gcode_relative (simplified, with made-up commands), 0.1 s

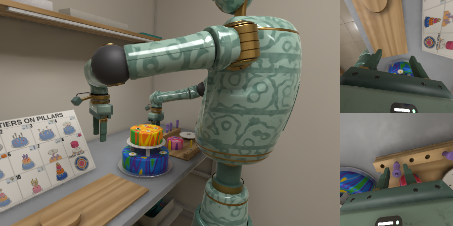R 440 -367 897, 0 0 -100, -26 -96 0, 36. L 485 168 1031, 1 2 -100, 76 -65 0, 76. Base. Camera 53 824 1292, 24 -95 -21, -96 -26 6

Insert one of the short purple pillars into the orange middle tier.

T1 G91 G1 X0.4 Y0.0 Z-0.5 A0.0 B0.0 C0.0 S0.5
